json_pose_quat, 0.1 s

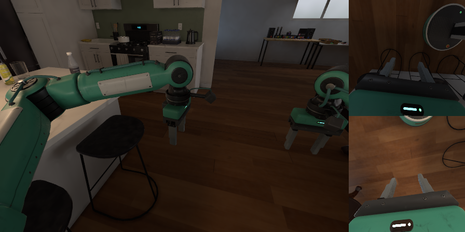R 610 -238 1002, 0 0 -100, 0 100 0, 62. L 542 139 1016, 0 0 -100, -100 9 0, 64. Base. Head 17 32. Camera 142 26 1344, 81 25 -53, 29 -96 0
{"right": {"position": [0.610, -0.238, 1.002], "rotation": [0.001, 0.000, 1.000, 0.000], "gripper": 0.062}, "left": {"position": [0.542, 0.139, 1.016], "rotation": [0.000, 0.674, -0.739, 0.000], "gripper": 0.064}, "base": [0.000, 0.000, 0.000], "head": [0.299, 0.550]}

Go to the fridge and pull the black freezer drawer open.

{"left": {"position": [0.543, 0.139, 1.016]}, "base": [0.023, 0.000, 0.000]}
